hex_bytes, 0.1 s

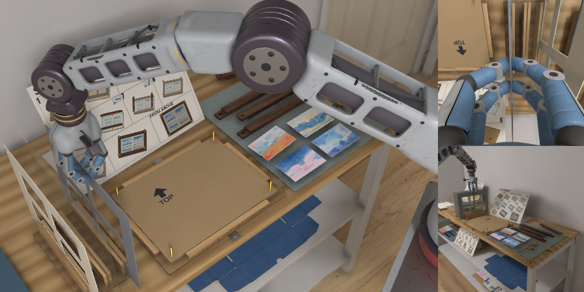R -271 864 773, 0 100 0, -77 0 -64, 0, tips 18 -5 145, 18 6 146, -18 6 146, -18 -5 146. Base. Camera 1919, 0 72 70, 100 0 0

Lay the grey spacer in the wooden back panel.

800800791800800800FFF800800800800800800800800800800800800800800800
